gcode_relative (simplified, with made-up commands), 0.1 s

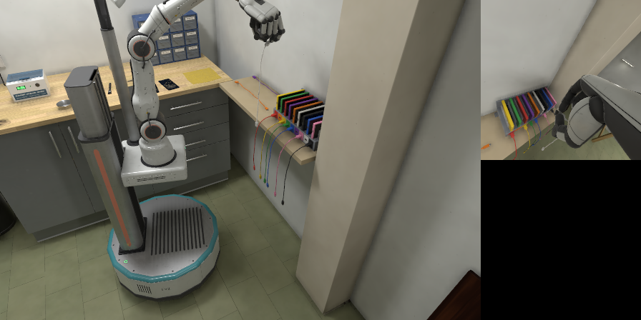R 575 -15 1314, 14 7 -99, 76 -65 6, 1, tips 25 51 156, 26 82 158, 9 64 89, -15 61 79, -31 59 72. Base. Camera 241 -1273 1728, 13 78 -61, 98 -18 -1

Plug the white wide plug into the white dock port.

G91 G1 X4.3 Y11.7 Z0.2 A-0.1 B0.0 C1.9 S0.0
